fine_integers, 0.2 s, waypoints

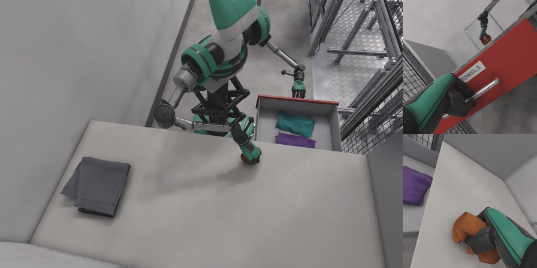R 489 -270 856, 0 0 -100, 100 9 0, 6, tips 15 37 123, 16 58 125, 4 59 124, -13 56 122, -27 55 110. L 394 281 721, 37 -52 -77, -44 63 -64, 0, tips 15 -39 124, 21 -52 125, 5 -50 125, -14 -53 122, -29 -54 110. Base. Camera 709 -722 1950, -40 29 -87, 68 72 -8
48856,-27044,85578,-21150,-23185,22,627,1460,3723,12261,1619,5835,12482,427,5864,12447,-1275,5598,12216,-2746,5518,10965,39434,28127,72133,-8269,26482,-9541,0,1535,-3940,12355,2136,-5198,12458,468,-5026,12479,-1381,-5330,12174,-2869,-5419,10953,0,0,0

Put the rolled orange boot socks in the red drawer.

48893,-26841,86745,-21165,-23406,-283,0,1960,6933,10621,2015,3708,11589,427,4866,12047,-1266,5391,12143,-2720,5485,10958,39565,28279,72492,-8512,26469,-9646,14,1810,-7444,10452,2053,-4197,12046,477,-4814,12364,-1326,-5071,12067,-2603,-4587,10659,-3,8,3
